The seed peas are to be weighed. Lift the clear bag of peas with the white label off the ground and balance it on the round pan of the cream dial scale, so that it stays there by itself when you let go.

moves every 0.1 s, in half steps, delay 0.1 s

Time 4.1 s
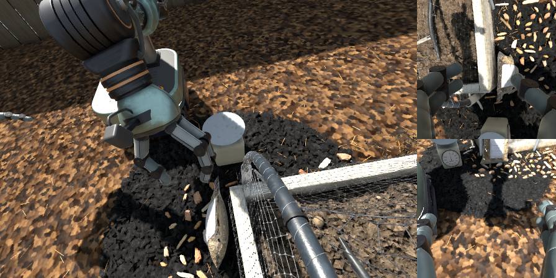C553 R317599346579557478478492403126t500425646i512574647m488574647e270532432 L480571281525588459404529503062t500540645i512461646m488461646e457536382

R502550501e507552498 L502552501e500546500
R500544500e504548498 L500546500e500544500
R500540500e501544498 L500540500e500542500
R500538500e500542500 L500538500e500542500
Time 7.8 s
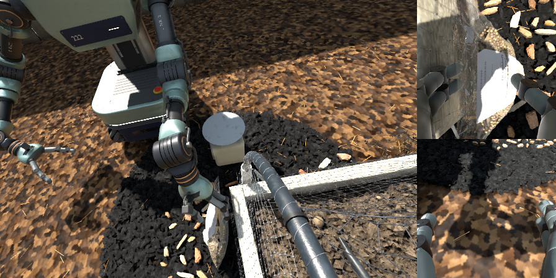C553 R317651345579557478478492403126t500425646i512574647m488574647e270586431 L481641282524588458404528503062t500540645i512461646m488461646e458592385

L499546502
L499544502
L499534502
L499526502
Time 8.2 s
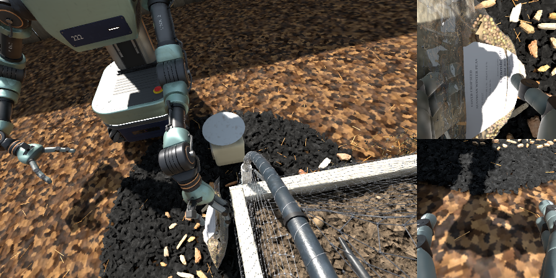C553 R317651346579557478478492403126t500425646i512574647m488574647e270586431 L481651282525588458404528503062t500540645i512461646m488461646e458592385

L499516502
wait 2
Lt500496500i500504500m500504500
Lt500495500i500505500m500505500
Lt500495500
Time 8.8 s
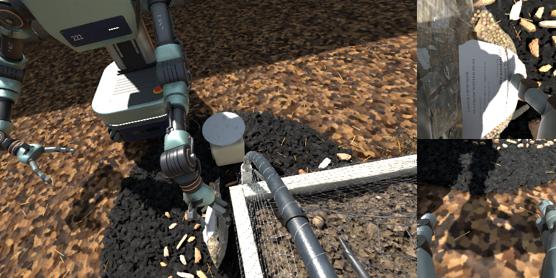C553 R317651346579557478478492403126t500425646i512574647m488574647e271586431 L480653282525588458404529503062t500540645i512461646m488461646e458592385

Lt500495500i500505500m500505500
Lt500495500i500505500m500505500
Lt500495500m500505500
Lt500495500i500505500m500505500
Lt500498500i500505500m500499500
Lt500500499i500505500m500499500
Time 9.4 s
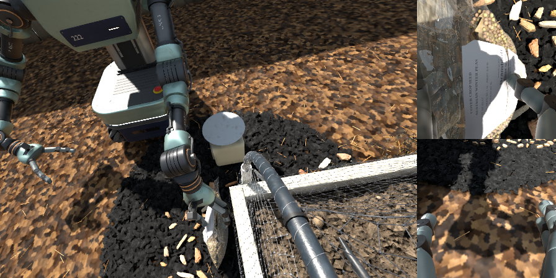C553 R317651346579557478478492403126t500425646i512574647m488574647e271586431 L480653282525588458404528503054t500536646i512465647m488465646e458592384

Lt500498499i500501500m500501500
Lt500486497i500509498m500510498
Lt500475493i500518496m500519496
Lt500469490i500524494m500524494
Lt500471489i500523494m500523494
Lt500473490i500521495m500521495
